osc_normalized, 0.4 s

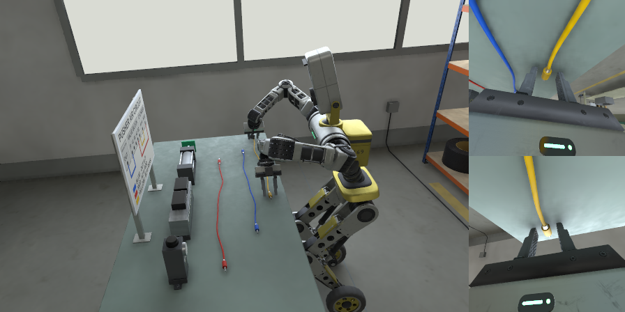R 378 -392 16, 4 -53 -85, 100 8 0, 38. L 332 180 16, -4 53 -85, -100 -8 0, 38. Base. Camera 430 1377 881, 3 -87 -49, -100 0 -7

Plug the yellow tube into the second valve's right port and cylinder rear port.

[0.000, -0.001, -0.004, 0.000, 0.000, 0.000, 1.00, 0.000, 0.000, -0.009, -0.007, 0.008, 0.000, 1.00, 0.000, 0.000, 0.000]
